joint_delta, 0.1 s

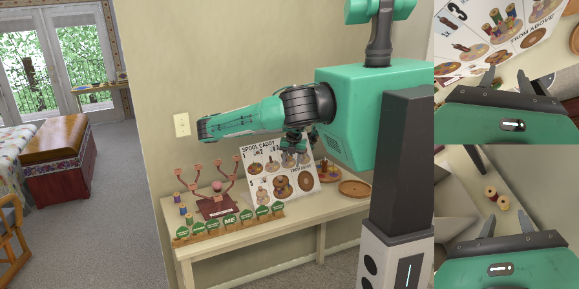R joints 42 21 -59 76 -114 53 -36, 660 -13 93, 21 59 -78, 95 -32 2, 50. L joints 66 39 -95 131 -128 89 62, 404 124 200, 18 2 -98, -51 -85 -11, 50. Torso joints 787. Base. Camera -795 675 849, 91 -16 -38, -21 -97 -9

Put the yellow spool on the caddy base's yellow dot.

R518461478452487516497500 L473592502534451484547500 B500500500
